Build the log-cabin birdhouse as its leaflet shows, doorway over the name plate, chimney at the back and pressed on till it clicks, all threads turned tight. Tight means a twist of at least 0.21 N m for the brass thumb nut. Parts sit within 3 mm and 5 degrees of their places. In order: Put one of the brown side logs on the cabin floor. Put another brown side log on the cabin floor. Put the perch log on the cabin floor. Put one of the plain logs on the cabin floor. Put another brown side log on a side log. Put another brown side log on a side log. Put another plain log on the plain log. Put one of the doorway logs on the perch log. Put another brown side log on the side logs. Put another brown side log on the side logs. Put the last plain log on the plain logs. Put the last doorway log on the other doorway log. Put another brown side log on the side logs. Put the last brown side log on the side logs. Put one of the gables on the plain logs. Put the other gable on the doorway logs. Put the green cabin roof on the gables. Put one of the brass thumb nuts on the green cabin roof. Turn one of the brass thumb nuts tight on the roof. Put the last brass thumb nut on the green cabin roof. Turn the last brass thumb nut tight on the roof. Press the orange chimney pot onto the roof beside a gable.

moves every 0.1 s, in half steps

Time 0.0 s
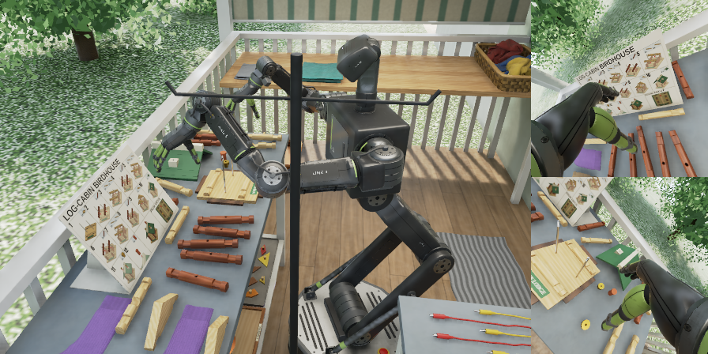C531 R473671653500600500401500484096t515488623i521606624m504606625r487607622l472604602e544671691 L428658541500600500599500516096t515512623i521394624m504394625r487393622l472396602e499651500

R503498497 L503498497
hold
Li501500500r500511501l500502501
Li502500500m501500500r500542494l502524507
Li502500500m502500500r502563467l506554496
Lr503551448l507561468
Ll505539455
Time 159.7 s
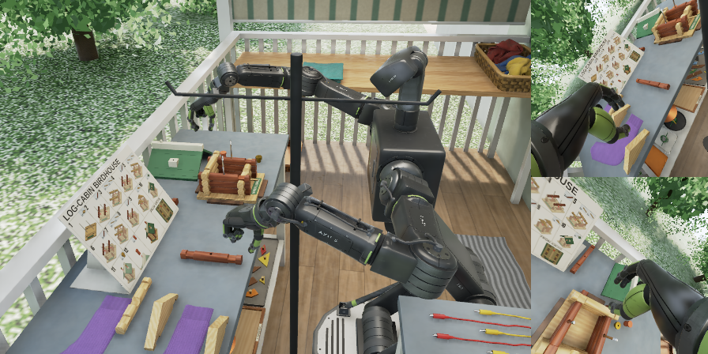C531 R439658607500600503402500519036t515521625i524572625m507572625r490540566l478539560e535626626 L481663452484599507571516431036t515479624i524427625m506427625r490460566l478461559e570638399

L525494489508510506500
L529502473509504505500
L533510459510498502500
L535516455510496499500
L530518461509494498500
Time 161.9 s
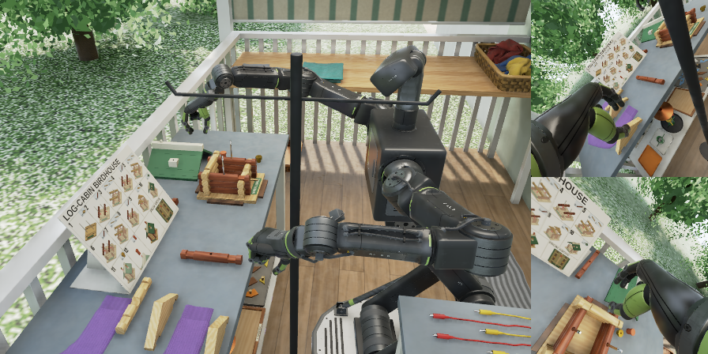C531 R434658599500600503401500513036t515521625i524572625m507572625r490540566l478539560e529626625 L496667436481597516575525439036t515479624i524427625m506427625r490460566l478461559e594628402

B507488544
B508486552
B509485559
B510483565
B511482569
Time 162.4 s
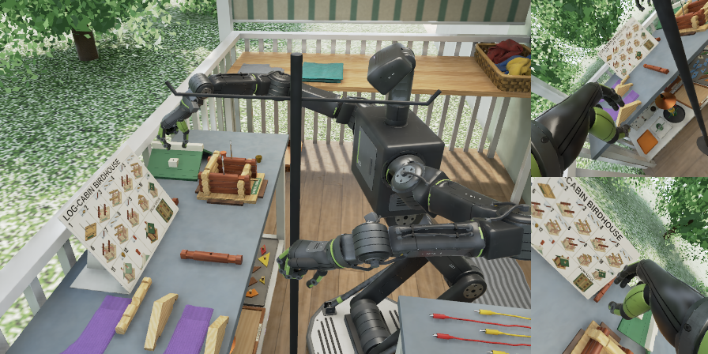C531 R419658570499600503400500491036t515521625i524572625m507572625r490540566l478539560e507626616 L515668424478597511587525457036t515479624i524427625m506427625r490460566l478461559e617628412

B512481573
B513480576
B513479580
B513479580
B513479579
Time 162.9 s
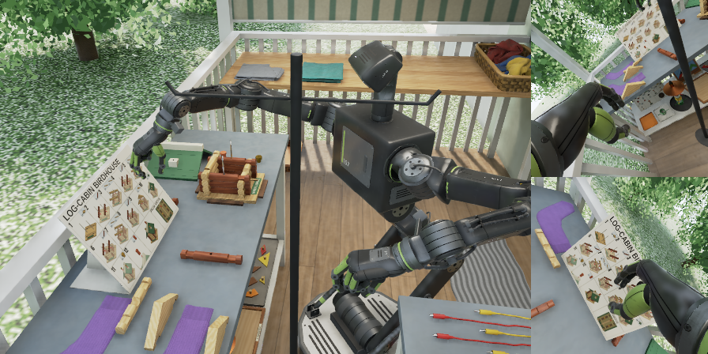C531 R409658526499600503408500462036t515521625i524572625m507572625r490540566l478539560e480626597 L543667415476597504596525484036t515479624i524427625m506427625r490460566l478461559e645628433

B513480578
B512481575
B512481573
B511483567
B510484562
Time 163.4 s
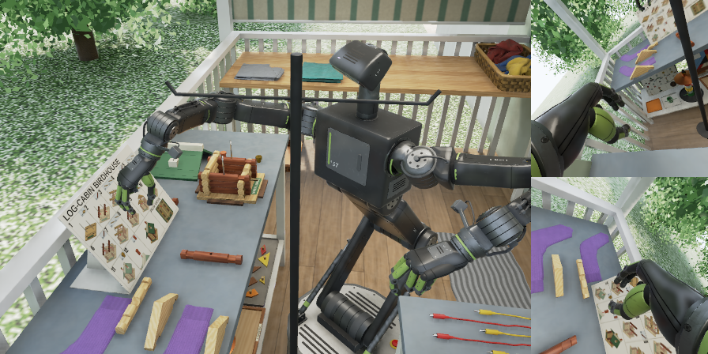C531 R411658484498600502422500438036t515521625i524572625m507572625r490540566l478539560e460626571 L571667415475597497596525511036t515479624i524427625m506427625r490460566l478461559e664628460

B509486554
B507487548
B506489539
B505492531
B503495522
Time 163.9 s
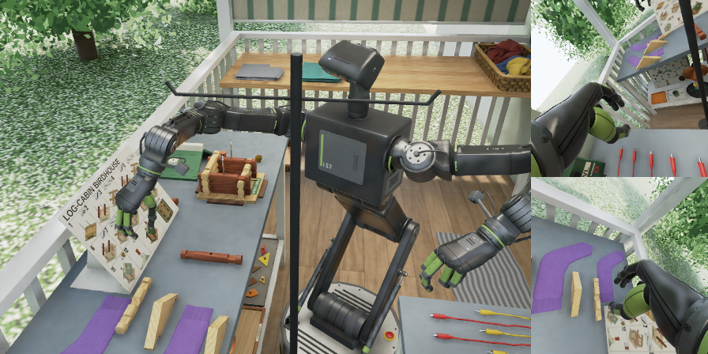C531 R418658461498600502432500426036t515521625i524572625m507572625r490540566l478539560e452626553 L587667418476597493593525526036t515479624i524427625m506427625r490460566l478461559e672628479

B501497512
hold
hold
hold
hold
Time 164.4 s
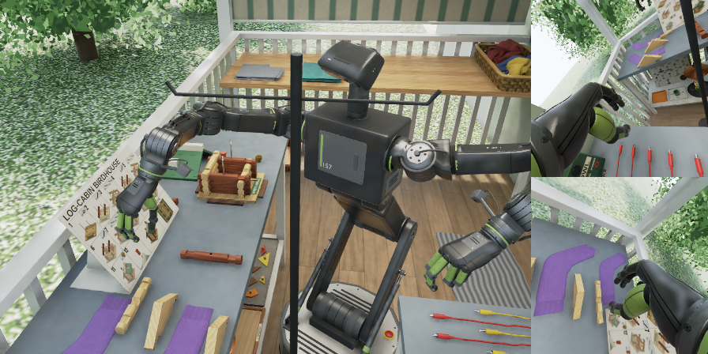C531 R419658460497600502433500425036t515521625i524572625m507572625r490540566l478539560e452626551 L588667418476597493593525527036t515479624i524427625m506427625r490460566l478461559e673628482

R494512505499504498500t500501500i500499500m500499500
R491526508499510498500
R486538512497516497500t500501500
R485546513495524497500
R483554514493530495500
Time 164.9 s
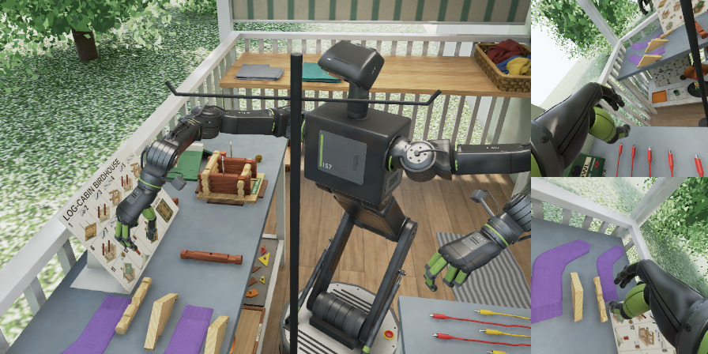C531 R416668461500600499423499437034t515522625i524571625m507571625r490540566l478539560e450630553 L588667418476597493593525527036t515479624i524427625m506427625r490460566l478461559e673628482

R483556514493534495500
R483556514493536495500
R483552514493536495500
R483550514492536496500e499512498
R483550514492536496500e500512497
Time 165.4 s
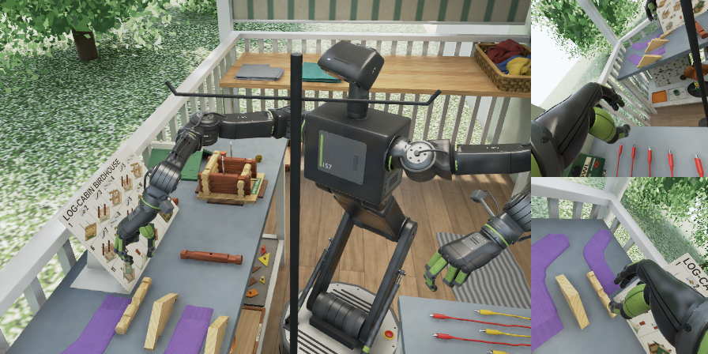C531 R411683464502600491406499466034t515522625i524571625m507571625r490540566l478539560e448635553 L588668418476597493593525527036t515479624i524427625m506427625r490460566l478461559e673628482

R485548513492536496500e500522494
R485550513492538496500e501528489
R485552513492536499500e502524490
R483556514492536499500
R482558515492534499500
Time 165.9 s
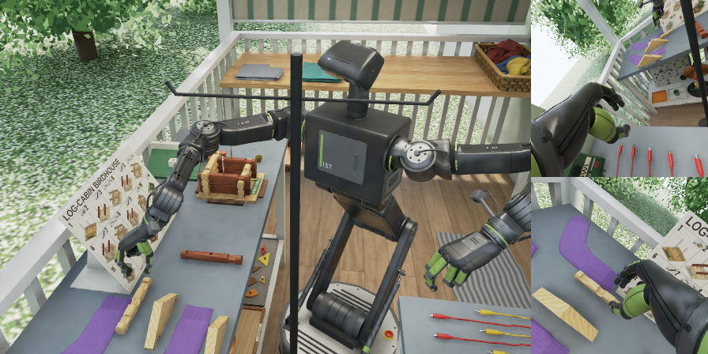C531 R406700467500598481400500504034t515522625i524571625m507571625r490540566l478539560e449644551 L588668418476597493593525527036t515479624i524427625m506427625r490460566l478461559e673628482

R482558515493530501500
R483552514496522501500
R488542510496514501500
R494524508
R498506504500502500500
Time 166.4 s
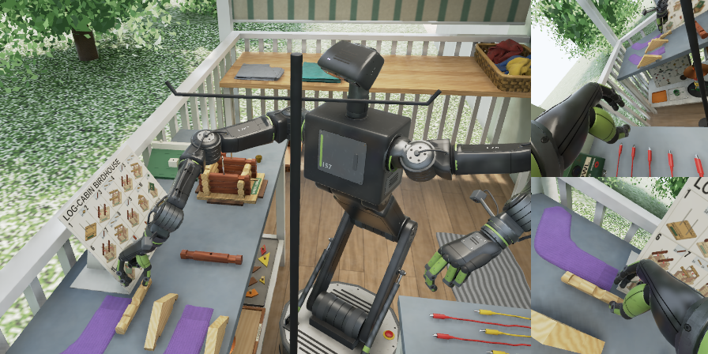C531 R403710468497598478401500516034t515522625i524571625m507571625r490540566l478539560e449649549 L588668418476597493593525527036t515479624i524427625m506427625r490460566l478461559e673628482

hold
hold
R503514503
R504532502500500503500
R501542502
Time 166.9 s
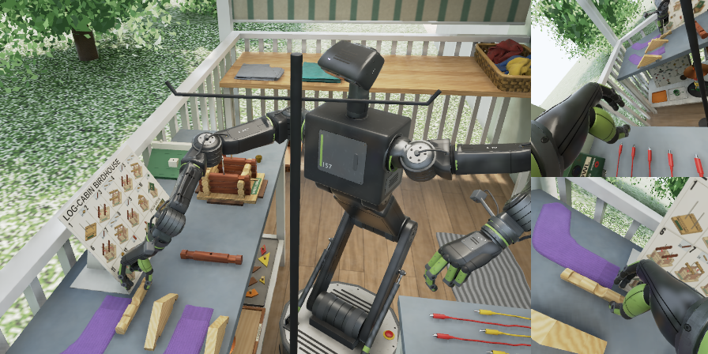C531 R403714468495598479401499516034t515522625i524571625m507571625r490540566l478539560e450651549 L588667418476597493593525527036t515479624i524427625m506427625r490460566l478461559e673628482

R500544503
R500534503e505514488
R500522503
R500508503
hold
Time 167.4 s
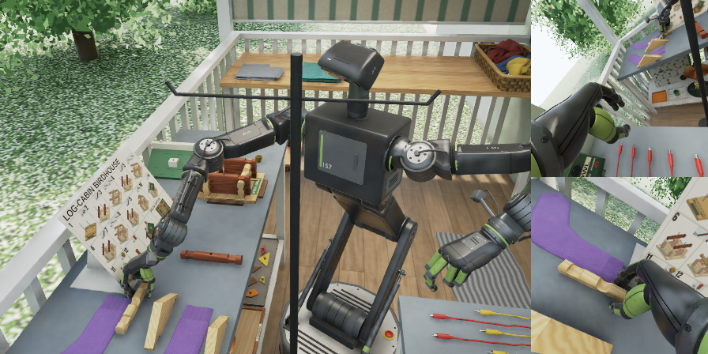C531 R403721468495598479401499516034t515522625i524571625m507571625r490540566l478539560e451655547 L588667418476597493593525527036t515479624i524427625m506427625r490460566l478461559e673628482

hold
Rt500505500i500494500m500495500
Ri500490500m500490500
Rt500505500i500495500m500495500
Rt500505500i499495500m500495500
Rt500501500i499499500m499500500
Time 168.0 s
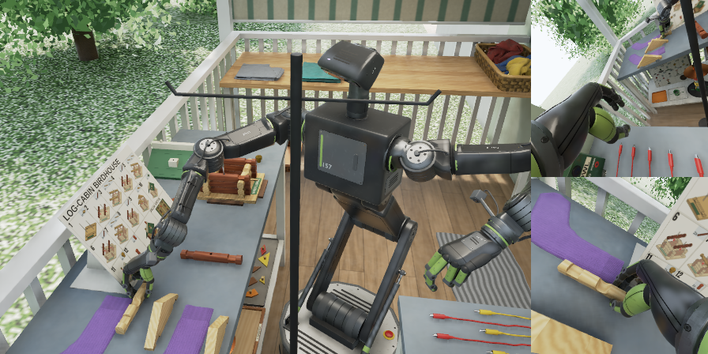C531 R403721468495598479401499516021t515527625i524564626m507564625r490540566l478539560e451655547 L588667418476597493593525527036t515479624i524427625m506427625r490460566l478461559e673628482

Rt501516495i498490497m499492497r500500499l500500499
Rt503532487i498483494m499485493r500500497l501500497
Rt504537483i497480492m499483491
Rt504534485i497481493m499484492r500500497l501501497
Rt504533486m500483492r500500497l501501497
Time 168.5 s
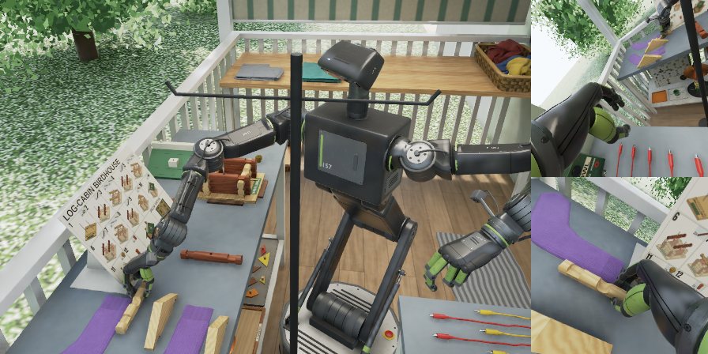C531 R403721468495598479401499516017t515530624i523563625m505563625r490540562l479540556e451655547 L588668418476597493593525527036t515479624i524427625m506427625r490460566l478461559e673628482

Rt504531487m500484493 L498498504
Rt503528489i498483494m500485494r500500497l500500498 L487500503505498503500
Rt503525491i499486495m499487495r500500497l500500498 L473502502511496507500
Rt503522492i499487496m500488495l500500498 L457504502516496510500
Rt502520494i499488497m500490496r500501498l500501498 L444504505520494515500
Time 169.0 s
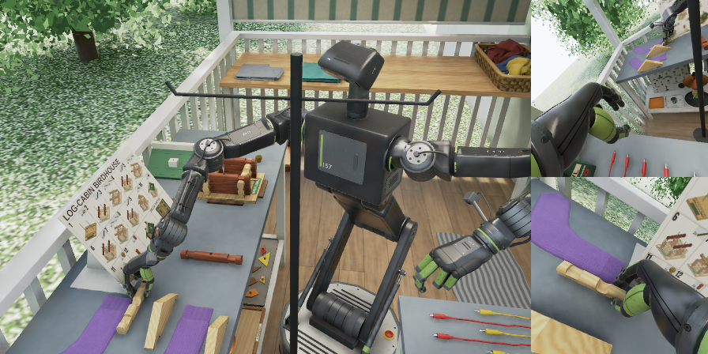C531 R403721468495598479401499516018t515529624i524563626m506563625r490540558l479540552e451655547 L579669419469595504590528533036t515479624i524427625m506427625r490460566l478461559e670632475

Rt502518494i498490496 L437506509526492515500
Rt502517495i498490497m499491497l500501499 L431504511530492517500
Rt502516495i498491497m499492497r499501499l500501499 L428502511530492517500
Rt502518494i498490497m499491496 L429500512530494517500
Rt502520493i498489496m500490495r499501499 L429496515530494517500
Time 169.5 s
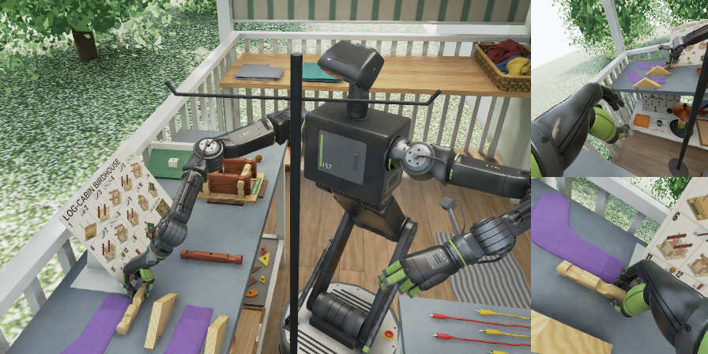C531 R403721468495598479401499516018t515528624i523562625m506562625r490541557l478542551e451655547 L561670422456586526584529546036t515479624i524427625m506427625r490460566l478461559e665642465

Rt502522493i498488496r500502499 L429494518531494515500
Rt503524492i499487495m500489495 L431494521533494514500
Rt503526491i498486495m499488495 L433492520532494513500
L434488521532496513500
Ri498487496 L436486523532496513500
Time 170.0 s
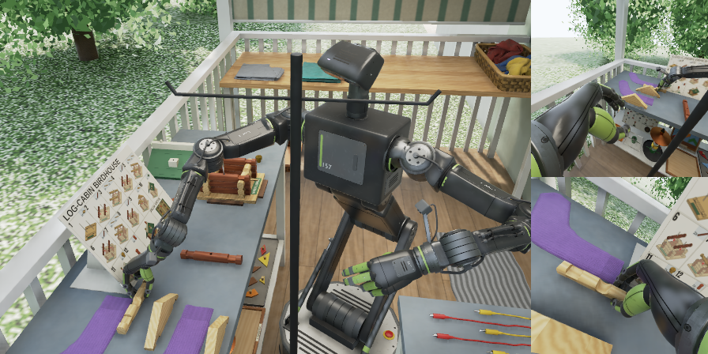C531 R403721468495598479401499516018t514528624i523562625m506562625r490543556l478542551e451655547 L542667427444568548578523558036t515479624i524427625m506427625r490460566l478461559e654658454

L437486524532496513500
L437484527533498511500
Rt503525492i498488496m500489496 L439482527533498511500
Rt503524492m500490496 L439482527533498511500
Rt503522493i498489496 L442480528533500509500
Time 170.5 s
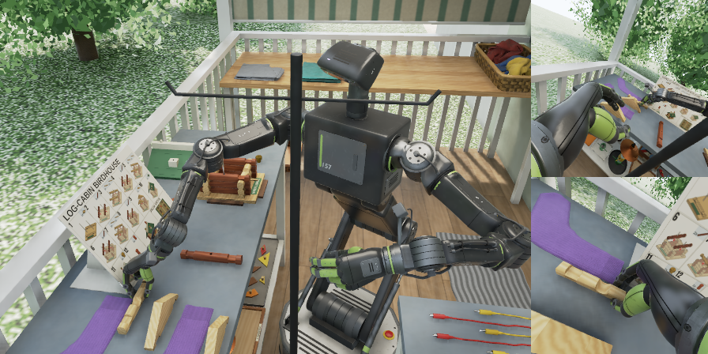C531 R403721468495598479401499516018t515528624i524562626m507562625r490543556l478542551e451655547 L524662435437543565575511565036t515479624i524427625m506427625r490460566l478461559e641668448

Rt502521494m499490496 L445478528533500509500e457516484
Rt502519494i498490497m499491496 L446476529533500509500
R500496503i498491497 L448474531535502507500
R501484502t502518495m500492497 L449474532535502507500
R501466502 L450474531534502506500
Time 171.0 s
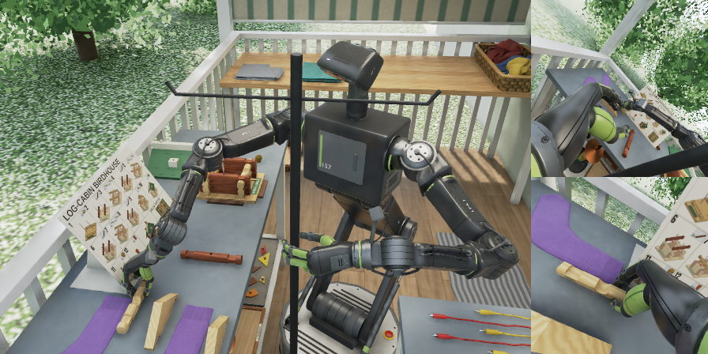C531 R403719468495598478401499516019t514528624i523562626m507562625r490543556l478542551e450654547 L510655443437515576576495565036t515479624i524427625m506427625r490460566l478461559e629672444

R503444503497500500500t502520494i499490496m499491496 L453472531534502506500
R507428505496500498500i499490497m499491496 L455472533534504506500
R521412509489498496500 L456470534535506504500
R537406513481494495500t503521493i498490497e476448559 L457468533535506504500
R552408519475494492500 L459468532535506504500e458502494
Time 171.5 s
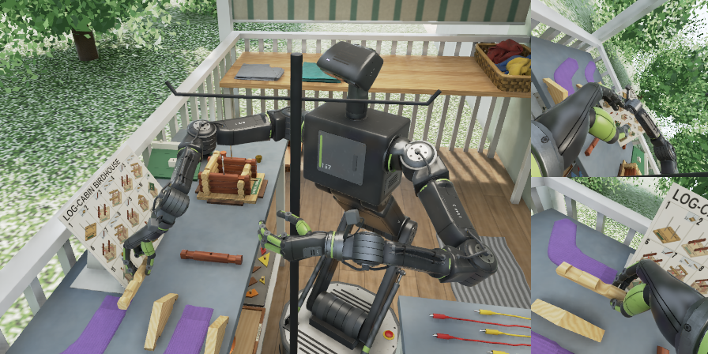C531 R409698469498595468401503513018t514528624i524562626m506562625r490543556l478542551e446644557 L497646451441486579580478556036t515479624i524427625m506427625r490460566l478461559e616676442

R567416524473492489500 L462470532534506503500e458502496
R579428525470492489500 L465468532534506503500e457506499
R584436526468492487500 L465470532534506503500e457504499
R586440527469490485500 L466468531534508503500
R587440526469490482500 L467470533534510500500
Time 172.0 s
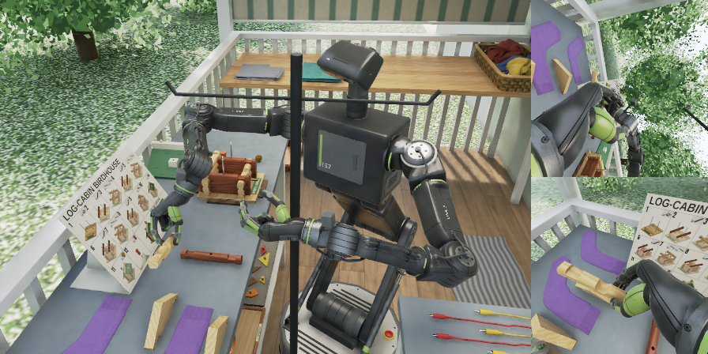C531 R433677476514579440402518501018t515528624i524562626m506562625r490543556l478542551e441638582 L486636460448457574585462538036t515479624i524427625m506427625r490460566l478461559e603676442

R588442528468490480500 L469480531534510500500
R587442526469490479500 L470496530533510501500
R589442525471490478500 L475530526528510500500
R589442525474492478500 L484560521521508500500
R590442523476492478500 L496564511
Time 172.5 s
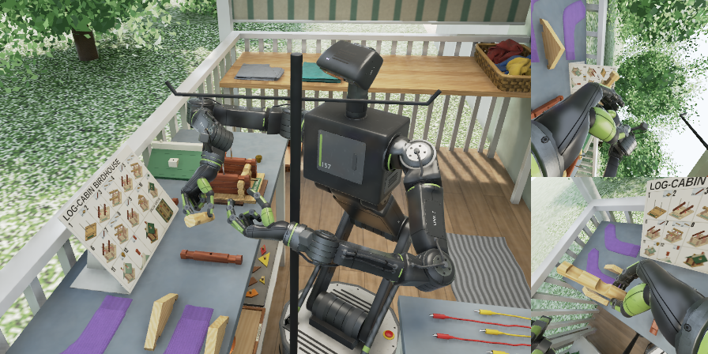C531 R455663482531559425406533488018t515528624i524562626m506562625r490543556l478542551e441639593 L480643466453441566587456522036t515479624i524427625m506427625r490460566l478461559e596686446

R590440523478492480500 L503554503503500500500
R585444520482492481500 L504528502
R576450519487494485500e504484507
R561460514492496491500e503478500
R546470511496498495500 L503498500
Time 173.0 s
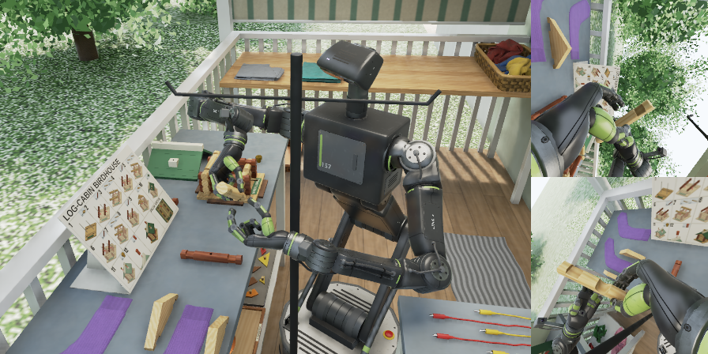C531 R475649487541544420412543479018t515528624i524562626m506562625r490543556l478542551e442635597 L480648466453441566587456522036t515479624i524427625m506427625r490460566l478461559e596692450

R526482507
hold
hold
hold
hold
R503498500
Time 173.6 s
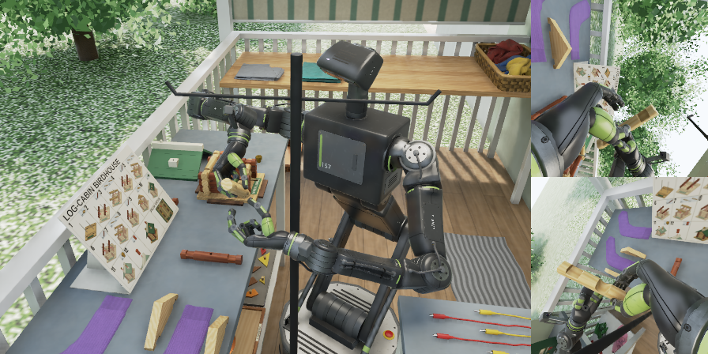C531 R477648488541544420412543478018t515528624i524562626m506562625r490543556l478542551e442634596 L480649466453441566587456522036t515479624i524427625m506427625r490460566l478461559e596692450

R504498499 L507498499
R506498498
hold
hold
hold
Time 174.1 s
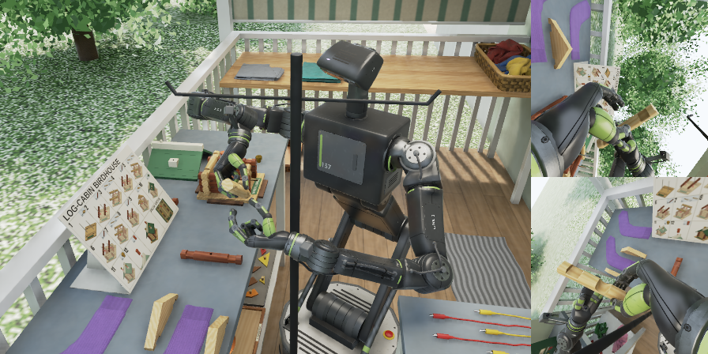C531 R477648488541544420413543479018t515528624i524562626m506562625r490543556l478542551e442634595 L481649466453441566587456522036t515479624i524427625m506427625r490460566l478461559e597692450

L498488510503502497500
L495480519506504495500
L491474526505504496500
Rt501520494i499489496 L485472528
L485472528
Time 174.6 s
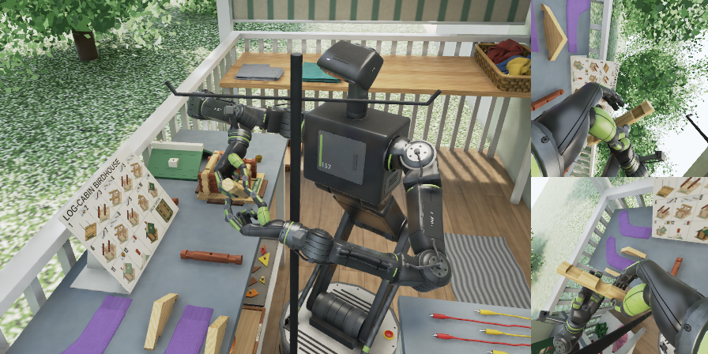C531 R477648488541544420412543478018t514528624i524562625m506562625r490543556l478542551e442634595 L478643472453440565586453519036t515479624i524427625m506427625r490460566l478461559e594687447

L488478523
L490484516
L495488512
L498492507
hold
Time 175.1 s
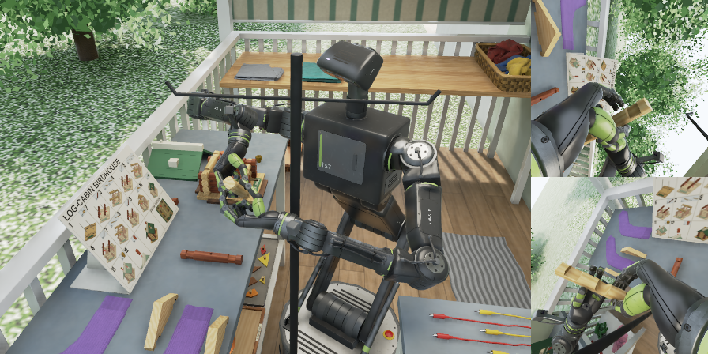C531 R477648488541544420413543478018t514528624i524561625m506562625r490543556l478542551e442634595 L475640475453440565586453519036t515479624i524427625m506427625r490460566l478461559e591683445

hold
Rt503521494
Lt500495500i500505500m500505500
Lt500489500i500511500m500511500
Lt500492501i500508501m500508501
Lt501492498i499502499m500501499r500500499
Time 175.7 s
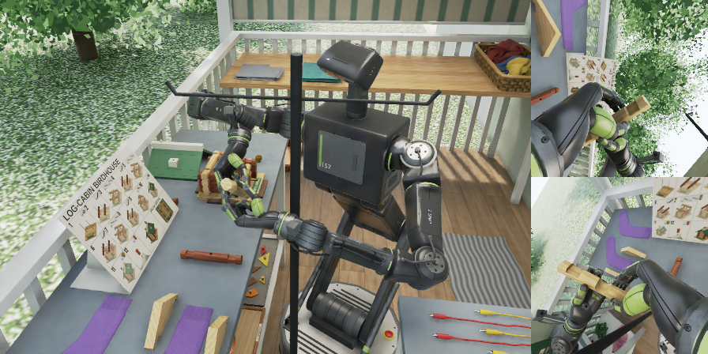C531 R477648488541544420413543479018t515528624i524562625m506562625r490543556l478542551e442634595 L475640475453440565586453519022t515473625i524436626m506436626r490460566l478461559e591683445

Lt502479492i499506496m500505496r500500498l501500498
Rt502519494 Lt504466484i498515493m499513492r500500497
Lt504466483i498518493m499515492r500500497l501500497
Lt504465483i497522493m499519492r500500497
Rt501520493 Li497522492r500500497l501500498
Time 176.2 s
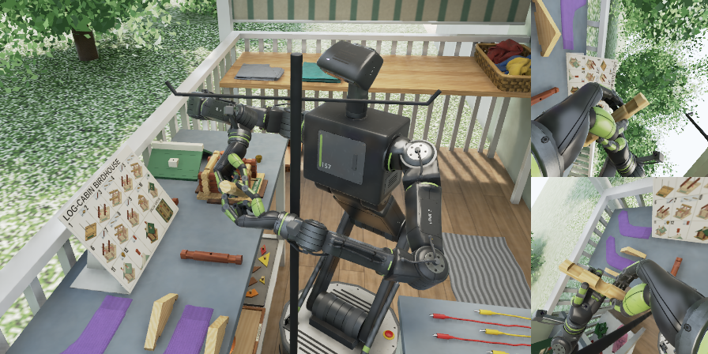C531 R477648488541544420413544479018t516528624i524562625m506562625r490543556l478542551e442634595 L475640475453440565586453519017t516468623i523435625m506436624r490460562l479461556e591683445

Lr500500497l500500498
Lt504464482i498521492l500500498
Rt501522493i497488496m500491496 Li498520492r500499497l500500498
Lt503465483i498520493m499517492l500499498
Rt500517495i498490497m500493497 Lt503467484i497518493m499516493
Rt500506499i500497499m499497499
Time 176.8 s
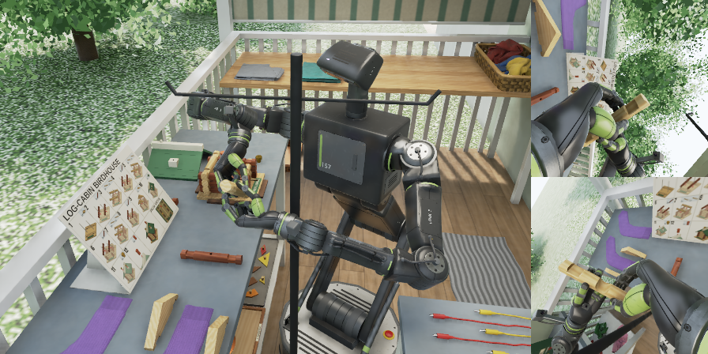C531 R477648488541544420412543479019t515528624i523563625m507562625r490543556l478542551e442634595 L475640475453440565586453519018t516469623i523436625m507436624r490459557l479460552e591683445

Rt500499500i501501500m499501500 Lt503468486i497517494m499515494r499499499l500499499
Rt500497500i501503500m500503500
Rt500495500i501505500m500505500 Lt502469486r500499499l500499499
Rt500492500i500510500m500510500r500498504l500498504 Lr500498499
Rt500496500i499507500m500508500r500499504l500499503 Lt502470487m499515493
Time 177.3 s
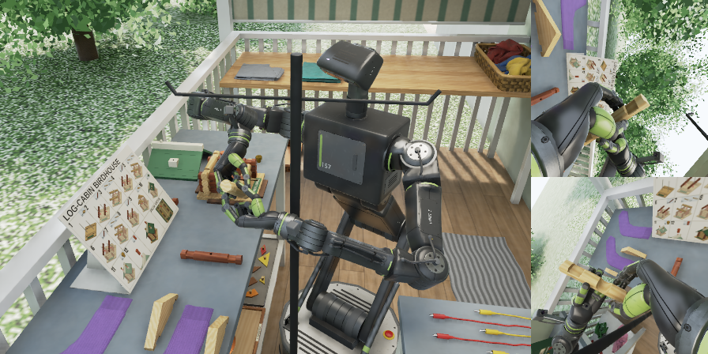C531 R477648488541544420413543478034t515521625i524571626m506570625r490542558l478540553e442634595 L475640475453441565586453519018t515468623i523436625m506436624r490458556l478458551e591683445

Rr500498507l501498506
R503498503m500501500 L506496500
R498492510r500500503l500500503 L515496493495498504500t503471488i499516495
R492486522r500500502l500500502 L526496484492496509500
R486478536r500500502l500500502 L539498472485492513500e528524508
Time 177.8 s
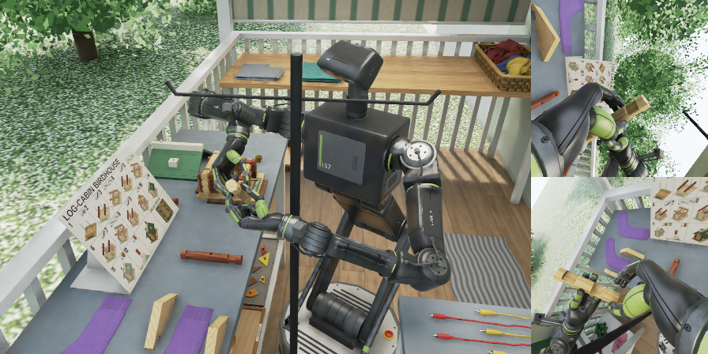C531 R475646491541544420413543479037t515521624i523573626m506573625r490541564l478539558e443634598 L479640472454441567588457523018t514469623i524436625m506436624r490457556l478458551e593685446

R480472548 L550502463479488515500t503472488i498515495m499514494e540526511
R474466559r500500501 L558508457476486515500i497514495m499513494e548532514
R472462563r500500501 L564514452474484516500t503473489e552534519
R482466541 L567520452472482513500e555530519
R495470512 L568524451472482510500t504472488m500514494e559526521
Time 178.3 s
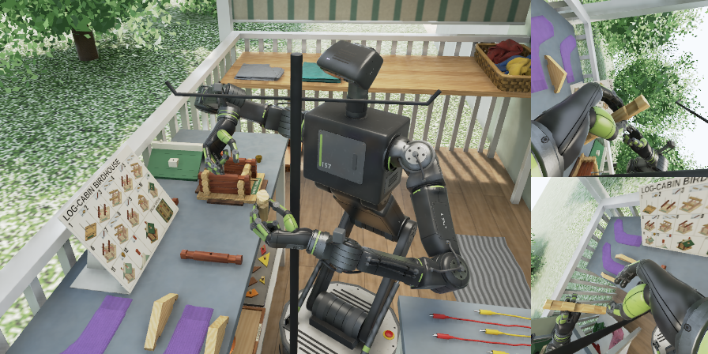C531 R469638504541544420412543479037t515521624i523573626m506573625r490540566l479539559e446636614 L495645460450453573586477545018t514469623i523436625m505436624r490457556l478458551e607692450

R502468499 L565530450472480508500t504471488i499515494e559522521
R502456496 L567534452471480503500
R503448500 L568536456470480502500
R504444502 L569536461470480499500
R501450502 L568540463471482496500t504470487
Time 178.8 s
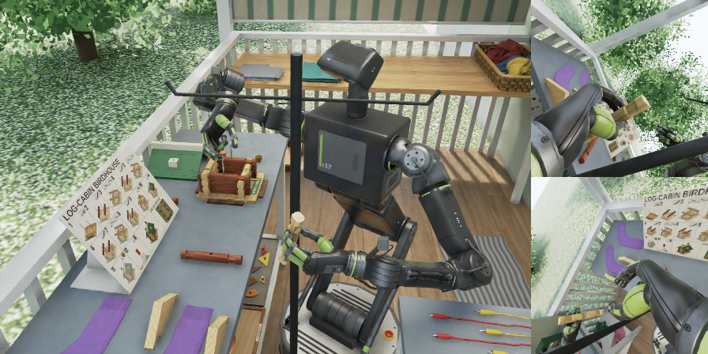C531 R469626504541544420413543479037t515521624i523573626m506573625r490540566l479539559e446632610 L513656447436473572576493565018t514469623i524436625m506436624r490457556l478458551e625696456

R500460500 L570542465471482493500
R500478500 L567542467471482490500
L566542470471482490500
R501498502 L569542473471484488500
L570542478472486485500
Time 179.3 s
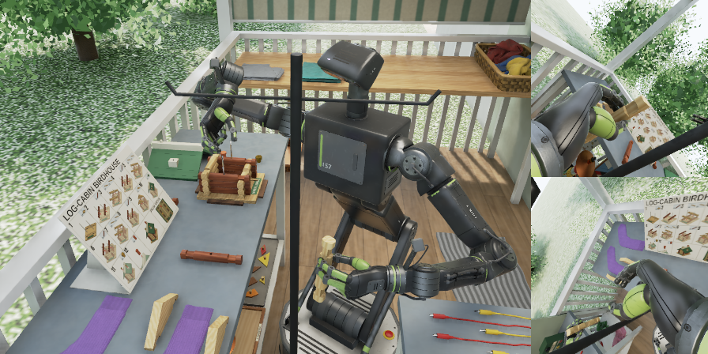C531 R469622503541544420413544479037t515521624i523573626m506573625r490540566l479539559e446630608 L531669438423500564563506577018t514469623i524436625m506436624r490457556l478458551e644694464

L570540478473486483500
L571540479473486483500e560472534
L571540482473488481500
L571538485474490478500
L573536488475490477500
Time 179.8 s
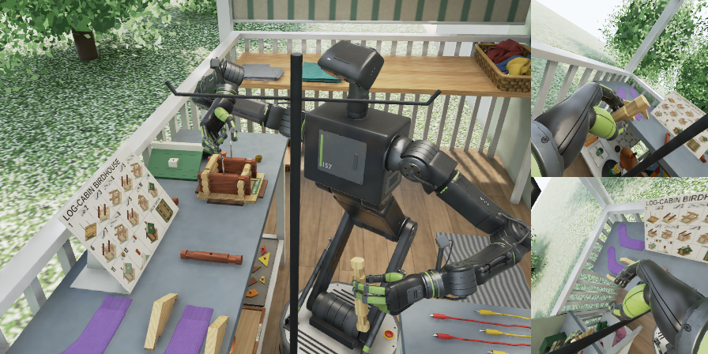C531 R469622504541544420413543479037t515521624i523573626m506573625r490540566l479539559e446630608 L551682432419530550556515582018t514469623i524436625m506436624r490457556l478458551e660686474

L575534489475490477500
L575534489477492475500
L574532492478492474500
L576528494478494471500t505470487i497516494m499515493
L577526495478494471500
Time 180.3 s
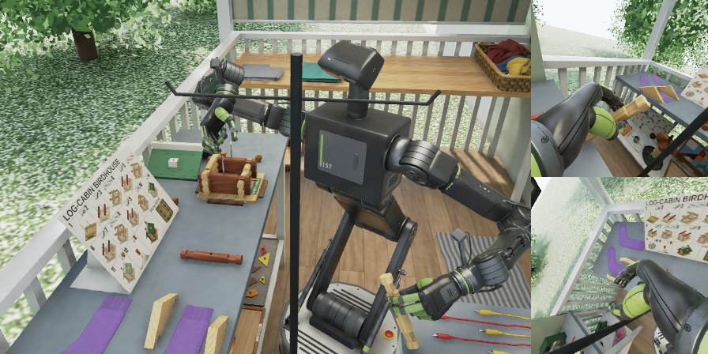C531 R469622504541544420413543479037t515521624i523573626m506573625r490540566l479539559e446630608 L572692429427559534554520582018t514469623i524436625m506436624r490457556l478458551e669683486

L578522497481494471500
L578520500481496471500
L578516500481498469500t505468486e519486539
L578514502483498467500e515488537
L578510505484498469500e507506539
